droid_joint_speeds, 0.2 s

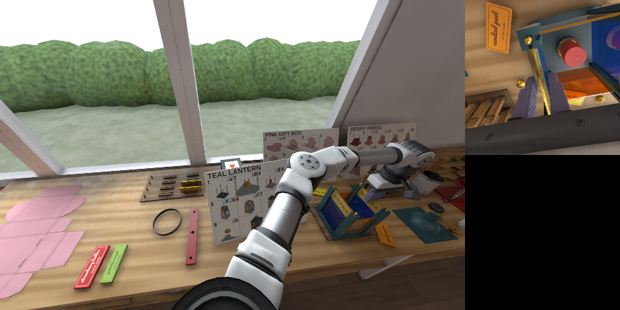R joints 34 95 93 57 84 90 89, 550 -591 163, 0 -1 -100, -1 100 -1, 18. Torso joints 673. Base. Head -7 39. Camera 255 -10 676, 77 -9 -63, -12 -99 0

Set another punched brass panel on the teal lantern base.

[-0.01, 0.12, -0.07, 0.00, -0.06, 0.12, 0.00, 0.84, 0.001, 0.000, 0.000, 0.00, 0.00, 0.00]
